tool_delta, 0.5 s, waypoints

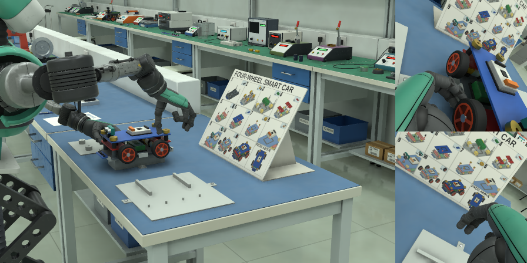R -74 416 1530, -4 99 13, 89 -2 45, 66, tips 15 6 124, 24 87 125, 6 87 125, -10 40 66, -21 39 59. L -290 527 1768, 39 31 -87, -87 -18 -46, 51, tips 15 -12 124, 24 -78 125, 5 -77 125, -11 -43 56, -22 -42 50. Base. Camera 583, 0 27 96, 100 1 0

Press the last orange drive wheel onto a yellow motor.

R487510527502485501500t500500500i500500500m500500500r500500500l500500500 L500500501500500500485t502475496i499512498m500511497r500500500l500500500 B500500500
